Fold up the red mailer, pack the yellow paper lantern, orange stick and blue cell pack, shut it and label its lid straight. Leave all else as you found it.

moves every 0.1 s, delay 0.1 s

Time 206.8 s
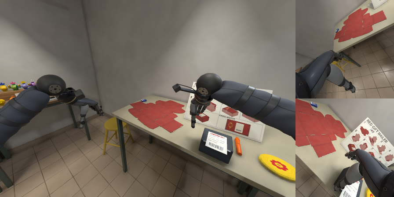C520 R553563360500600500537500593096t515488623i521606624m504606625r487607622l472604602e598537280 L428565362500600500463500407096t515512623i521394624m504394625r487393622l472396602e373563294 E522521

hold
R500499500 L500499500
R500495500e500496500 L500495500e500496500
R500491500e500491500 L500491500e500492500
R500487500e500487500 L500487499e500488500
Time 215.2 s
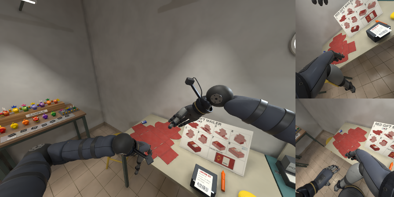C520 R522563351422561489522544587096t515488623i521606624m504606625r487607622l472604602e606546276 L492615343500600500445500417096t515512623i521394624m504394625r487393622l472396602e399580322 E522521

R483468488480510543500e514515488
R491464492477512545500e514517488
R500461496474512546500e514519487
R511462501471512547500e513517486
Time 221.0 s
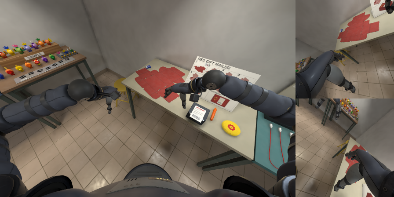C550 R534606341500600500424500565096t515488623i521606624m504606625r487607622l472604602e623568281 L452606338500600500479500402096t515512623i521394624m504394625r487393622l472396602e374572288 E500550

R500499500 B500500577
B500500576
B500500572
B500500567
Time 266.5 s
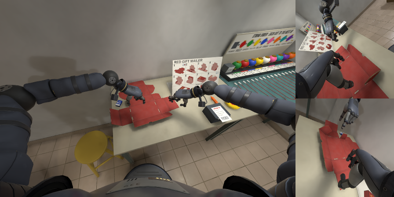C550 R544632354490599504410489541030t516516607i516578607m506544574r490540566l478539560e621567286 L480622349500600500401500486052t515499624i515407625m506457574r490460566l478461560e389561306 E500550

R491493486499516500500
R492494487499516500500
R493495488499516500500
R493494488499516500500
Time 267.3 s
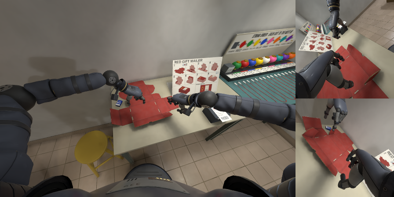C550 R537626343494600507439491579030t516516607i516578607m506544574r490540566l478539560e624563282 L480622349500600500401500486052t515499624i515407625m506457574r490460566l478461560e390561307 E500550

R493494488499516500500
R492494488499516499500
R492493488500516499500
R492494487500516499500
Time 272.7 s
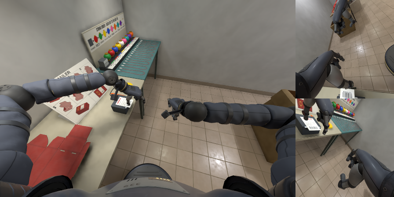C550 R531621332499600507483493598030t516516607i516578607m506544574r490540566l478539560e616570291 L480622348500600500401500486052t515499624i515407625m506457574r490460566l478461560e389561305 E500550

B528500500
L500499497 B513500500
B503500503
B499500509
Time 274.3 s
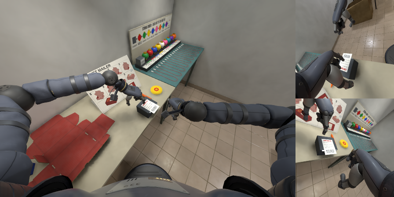C550 R530620332499600508483492598030t516516607i516578607m506544574r490540566l478539560e616571292 L479622348500600500401500486052t515499624i515407625m506457574r490460566l478461560e389561306 E500550

B500500579
B500500580
B500500582
L500500499 B500500583
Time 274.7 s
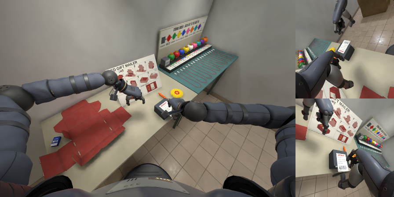C550 R530620332499600508483492598030t516516607i516578607m506544574r490540566l478539560e616571292 L479621348500600500401500486052t515499624i515407625m506457574r490460566l478461560e389561306 E500550

B500500582
B500500580
B500500579
B500500576
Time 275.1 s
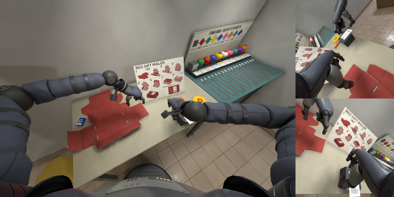C550 R531620332499600508483492598030t516516607i516578607m506544574r490540566l478539560e616571292 L479622348500600500401500486052t515499624i515407625m506457574r490460566l478461560e389561306 E500550

B500500573
B500500569
B500500565
B500500560
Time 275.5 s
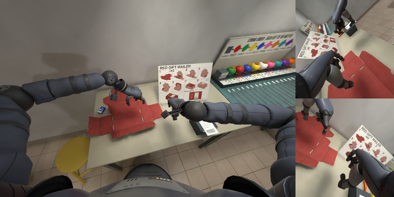C550 R531620332499600508483492598030t516516607i516578607m506544574r490540566l478539560e616571292 L479622348500600500401500486052t515499624i515407625m506457574r490460566l478461560e389561306 E500550

B500500555
B500500549
L501500500 B500500543
B500500536
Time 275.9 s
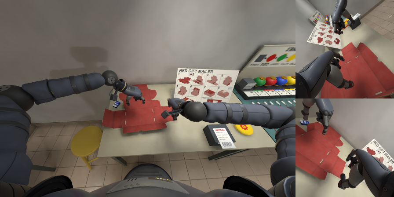C550 R531620332499600508483492598030t516516607i516578607m506544574r490540566l478539560e616571292 L479622348500600500401500486052t515499624i515407625m506457574r490460566l478461560e389561306 E500550

R501500500 B500500529
B500500522
L501499500 B500500515
R501500499 L502499500 B500500507
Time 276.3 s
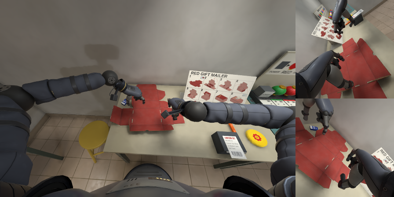C550 R531620332499600508483492598030t516516607i516578607m506544574r490540566l478539560e616571292 L480622348500600500401500486052t515499624i515407625m506457574r490460566l478461560e389561306 E500550

hold
hold
L500500500
hold
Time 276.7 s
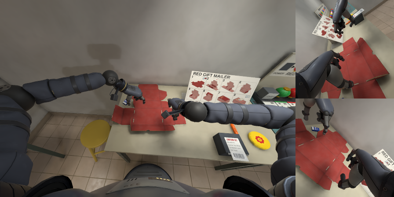C550 R531620332499600508483492598030t516516607i516578607m506544574r490540566l478539560e616571292 L480621349500600500401500486052t515499624i515407625m506457574r490460566l478461560e389561306 E500550

hold
hold
Re501512495
Re499522492
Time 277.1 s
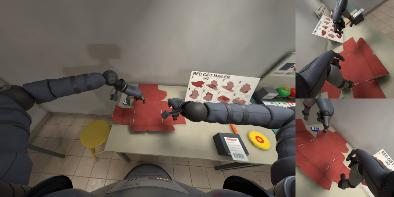C550 R531620332499600508483492598030t516516607i516578607m506544574r490540566l478539560e616571292 L480621349500600500401500486052t515499624i515407625m506457574r490460566l478461560e389561306 E500550

Re497525491
Re496525490
Re495525490
Re494525490
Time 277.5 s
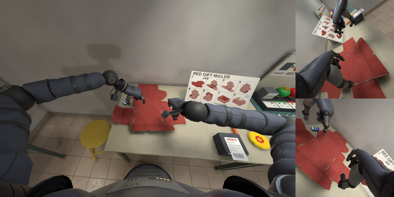C550 R531620332499600507483492598030t516516607i516578607m506544574r490540566l478539560e615581288 L480621349500600500401500486052t515499624i515407625m506457574r490460566l478461560e389561306 E500550

Re493526489
Re491526489
Re493518491
hold
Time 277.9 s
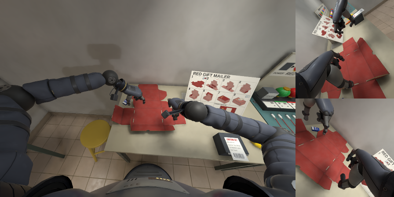C550 R531620332499600508483492598030t516516607i516578607m506544574r490540566l478539560e612592283 L480621349500600500401500486052t515499624i515407625m506457574r490460566l478461560e389561306 E500550

hold
hold
hold
R487516491505505500500 L510520506
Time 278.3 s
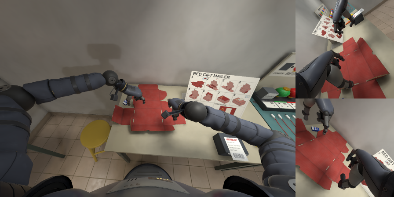C550 R531621332499600508483492598030t516516607i516578607m506544574r490540566l478539560e611594282 L480622349500600500401500486052t515499624i515407625m506457574r490460566l478461560e389561306 E500550

R474533481509509501500 L519540513
R468539477511510501500 L522548515
R469538478511510501500 L520547514500500500500
R472538479511510501500e467535484 L514548509e523525507
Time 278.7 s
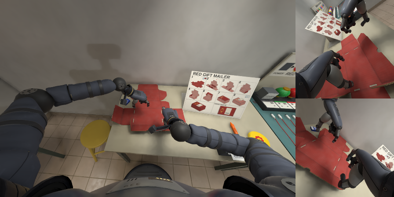C550 R520634325500598521496479598030t516516607i516578607m506544574r490540566l478539560e602607279 L488638354500600500401500487052t515499624i515407625m506457574r490460566l478461560e398569310 E500550

R476538482512508500500e472527484 L507547504e518523502
R485539490513504500500e484518483 L502543501e513523498
R494539500513502500500e495509485 L500537500e510521496
R499530511510500500500e498503494 L500530500e509517496
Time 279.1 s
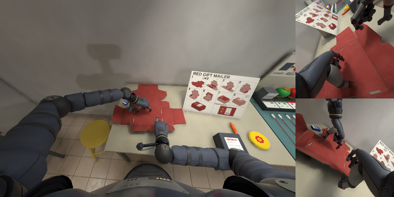C550 R512651320503592538505462592030t516516607i516578607m506544574r490540566l478539560e590619272 L491658356500600500401500487052t515499624i515407625m506457574r490460566l478461560e407580312 E500550

R500518517506500500500e499500502 L500523500e507513497
R501508513 L498520499
R501503508 L497520499
Lt500496501i499496500
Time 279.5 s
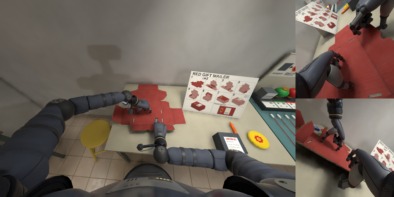C549 R511658326503589546505454589030t516516607i516578607m506544574r490540566l478539560e589620272 L491661358501600501401501486053t515502624i516411626m506457574r490460566l478461560e409584313 E500550

hold
Lt499494501i498494499
hold
R500501504 Lt499493501i498493499
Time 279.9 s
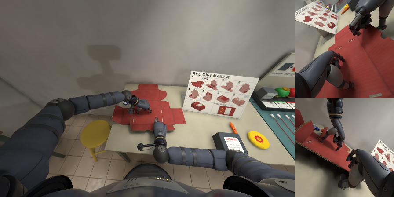C549 R512658326503589545505454589030t516516607i516578607m506544574r490540566l478539560e589620272 L491661357501600501401501487053t515502624i515411626m506457574r490460566l478461560e409584313 E500550

R500502506 Li499493499
Lt500492501i499492499
hold
Lt499492501
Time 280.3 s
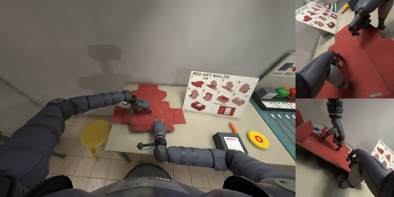C549 R512658327503589545505455589030t516516607i516578607m506544574r490540566l478539560e589620273 L491661357501600501401501487053t515501624i515410625m506457574r490460566l478461560e409584313 E500550

Lt499492501i498492499
R500500504 Lt499491501
R500492509 Li498491500
R500484516 Li498491499
R501483522495501500500 Lt499491501
R502485526491502501500 Li500501500
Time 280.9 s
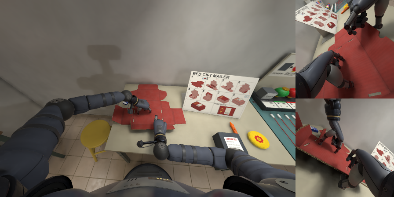C549 R511654329503589545505455589030t516516607i516578607m506544574r490540566l478539560e589619274 L491661357501600501401501487055t515500624i514404625m506457574r490460566l478461560e409584313 E500550

R502489528488503501500e496492520 Lt499489501i501504501
R502494529487503501500e494491521 Li501505501
R502498520491502501500 Lt498488501i501507501
R501500509 Lt498487501i501508501
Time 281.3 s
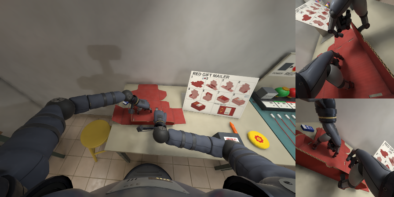C549 R512649339503595530510470595030t516516607i516578607m506544574r490540566l478539560e587616282 L491661357499600501401499486057t516501624i514402625m506457574r490460566l478461560e409583313 E500550

Li501509501
Lt497486501i501510501
Lt497485500i501511501
Li501512501
R502499498497498500500t499493508i499507511 Lt498483501i502513502
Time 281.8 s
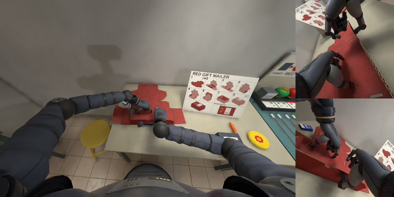C549 R512649341503596528510472595030t516516607i516578607m506544574r490540566l478539560e587615283 L491662357499600501401499486058t516502624i514402624m506457574r490460566l478461560e409583313 E500550

R506493487491495500500t498486516i499512518 Li502514502
R514489480488491500500t496483516i499516515 Lt497482501i501515502
R524486479489487500500t498490509 Li501515502
R532488480492484500500t502497502 Lt497481501i502516502
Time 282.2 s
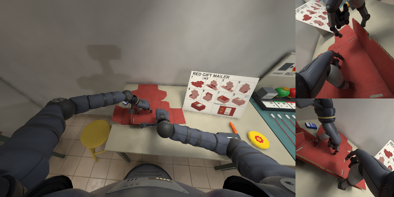C549 R515646334501598518503482598050t514503622i515592624m506544574r490540566l478539560e593613282 L492661357500600501401500486057t516502624i515403624m506457574r490460566l478461560e409583313 E500550

R537492481494483499500t502499500e553463481 Lt497480500i502516502
R537496480494483499500t501499500e552457477 Lt497479500i502517501
R535498479495483499500e547455472 Lt497478500i502518501
R533499478495483499500e540453470
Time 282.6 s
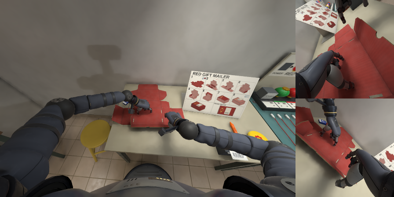C549 R530641323499600508478492597056t515499624i515596625m506544574r490540566l478539560e615597274 L491661357500600501401500486057t516502624i515404625m506457574r490460566l478461560e409583313 E500550

R531500478495483499500 Lt497479500i501518501
R525500483496486499500 Lt497480500
R512501493498493500500 Li501516501
R502501501499498500500 Li501515501
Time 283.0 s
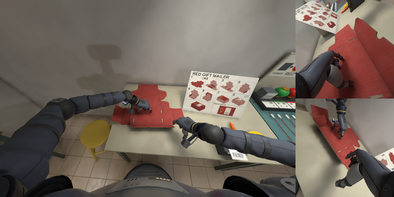C549 R544640313499600502455498589057t515498624i515596625m506544574r490540566l478539560e629578261 L492661358500600501401500486049t514496624i515409625m506457574r490460566l478461560e409583313 E500550

R499502504 Lt498486500
Lt498489500i501513501
Lt499492501i501511501
Lt499495501
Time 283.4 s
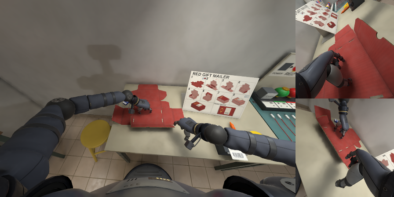C549 R545640312499600502453498588057t515498624i515596625m506544574r490540566l478539560e630577260 L492661357500600501401500486041t514490624i515411626m506457574r490460566l478461560e409583313 E500550

R499502504 Lt500497501i501508501
Lt500499501
Lt500501500i501506500
Lt500502500i500505500
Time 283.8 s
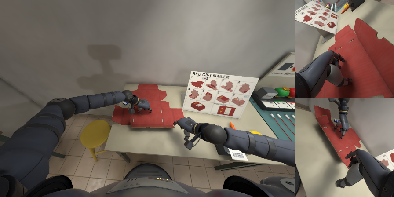C549 R544641312499600502453498588057t515498624i515596625m506544574r490540566l478539560e630577260 L492661358500600501401500486040t514490625i516413627m506457574r490460566l478461560e409583313 E500550

Lt500504500i500504500
Lt500506500i500503500
R502501498496500498500 Lt500507500i500501500
R505503494492500496500 Lt500509500
R503517496 Lt500510500i499499500
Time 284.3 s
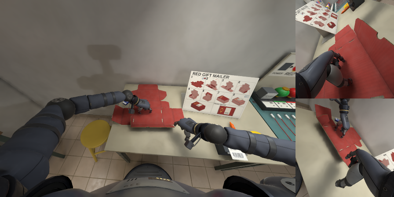C549 R545641311501600498453502588057t515498625i515596625m506544574r490540566l478539560e630577261 L492661357500600501401501486041t514491625i516413626m506457574r490460566l478461560e409583313 E500550

R496533499500501500500 Lt501512500i499498500
R482536503503502502500 Lt501513499i499497500
R468530507504503502500 Lt501515499i499496500
R463520514505505502500 Lt502516498i500494499
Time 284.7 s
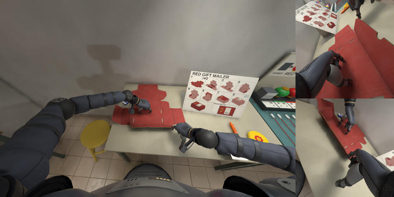C549 R540653310501600498455502589057t515498625i515595625m506544574r490540566l478539560e626584261 L492661358500600501401500487041t514491625i515414626m506457574r490460566l478461560e409583313 E500550

R464509520506505502500e474535516 Lt502517498i499493499
R477499520 Lt502518498i499491499
R491491518501501501500i501500500 Lt502519498i499491499
R498490518 Lt502514498i499491499
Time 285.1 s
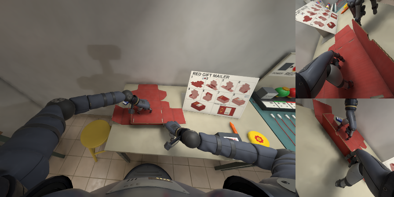C549 R529656316498600505460495591056t515498625i515595625m506544574r490540566l478539560e616598267 L492661357501600501401501487048t515498624i515412625m506457574r490460566l478461560e409584313 E500550

R500492519
R501496514 Lt503503500
R502500506i499503499 Lt502498501i500499501
R510505498500498500500i499505499 Lt501495502i500499501
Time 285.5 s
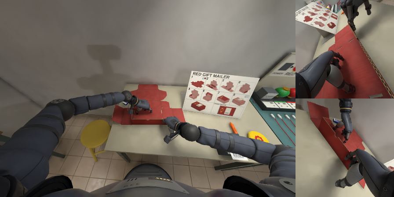C549 R529652322498600505460495592055t515498625i516592626m506544574r490540566l478539560e616598271 L492662357502600501401502487065t516511622i515405624m506457574r490460566l478461560e409584312 E500550

R521511492500496500500 Lt501493502i500500501
R532513488500496500500i499504499 Lt501492501
R537512487499496500500 Lt501490501i500501500
R525508492499497500500 Lt501488501i500502500
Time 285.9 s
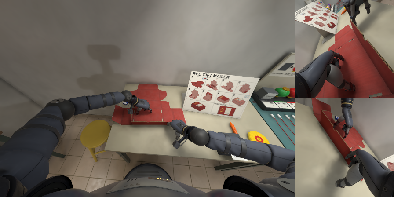C549 R539656317498600505455494589057t515498625i515597625m506544574r490540566l478539560e623591264 L491662357502600501401502487063t516509623i515404625m506457574r490460566l478461560e409584312 E500550

Ri499500500 Lt501487501i500503500
Lt501486501i500505501
Lt500485501i499507501
Ri500499501 Lt500484501i499508501
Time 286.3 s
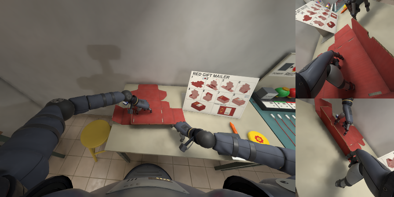C549 R543657315498600505454494588057t515498625i514597625m506544574r490540566l478539560e627586260 L491662357500600501401500487062t517506624i515402624m506457574r490460566l478461560e409584313 E500550

R501502504 Lt500483501i500510502
R501503516501499501500 Lt500482501i500510502
R501503529502497502500i500499500 Lt500483500i500511501
R501503533501492501500 Lt500483500i500511501
